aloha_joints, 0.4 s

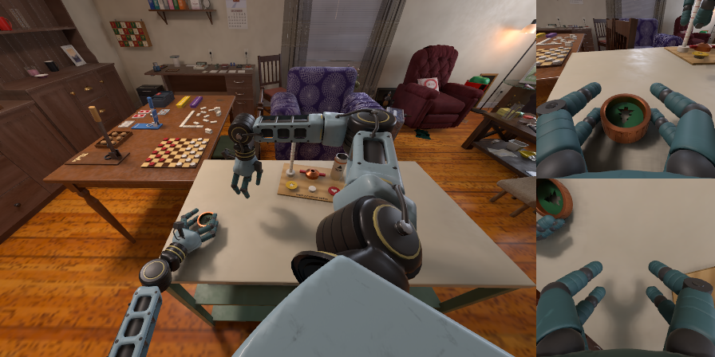R joints 114 81 -118 110 -88 84 -71, 424 -386 122, 1 0 -100, 16 -99 0, 54, tips 19 -35 131, 19 35 131, -19 35 131, -19 -35 132. L joints 29 -8 -49 59 96 -25 8, 507 -238 33, 33 -93 -17, -94 -33 0, 57, tips 19 37 131, 19 -37 131, -19 -37 131, -19 37 131. Torso joints 665. Base. Head -53 42. Camera 103 -69 571, 44 -59 -68, -80 -60 0
[0.512, -0.136, -0.862, 1.029, 1.673, -0.433, 0.141, 0.51, 0.019, 0.037, 0.131, 0.019, -0.037, 0.131, -0.019, -0.037, 0.131, -0.019, 0.037, 0.131, 1.994, 1.408, -2.058, 1.915, -1.535, 1.471, -1.238, 0.48, 0.019, -0.035, 0.131, 0.019, 0.035, 0.131, -0.019, 0.035, 0.131, -0.019, -0.035, 0.132, 0.665, 0.000, 0.000, 0.000, -0.933, 0.741]

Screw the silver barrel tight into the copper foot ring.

[0.512, -0.136, -0.861, 1.028, 1.674, -0.433, 0.140, 0.52, 0.019, 0.037, 0.131, 0.019, -0.038, 0.131, -0.019, -0.028, 0.130, -0.019, 0.027, 0.130, 2.029, 1.743, -1.955, 1.892, -1.623, 1.654, -1.430, 0.48, 0.019, -0.035, 0.131, 0.019, 0.035, 0.131, -0.019, 0.035, 0.131, -0.019, -0.036, 0.132, 0.665, 0.000, 0.000, 0.000, -0.933, 0.741]
